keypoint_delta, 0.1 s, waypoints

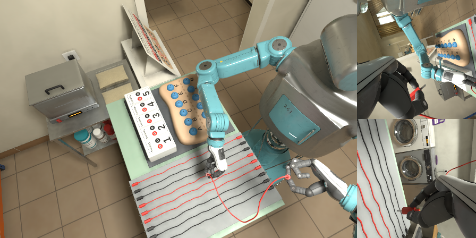R 87 874 191, -49 80 -35, 54 -3 -84, 0, tips 15 38 124, 19 59 125, 6 45 62. L 275 623 126, -88 47 4, -4 1 -100, 1, tips 19 -34 107, 19 -55 107, 6 -45 63. Base. Camera 1896, -3 89 45, 100 3 0

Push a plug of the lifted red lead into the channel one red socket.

R440485546495498506500499498t503520492i500481492m500500501 L493541520498493512499493503t501488494i503512492m500500501 B500500500
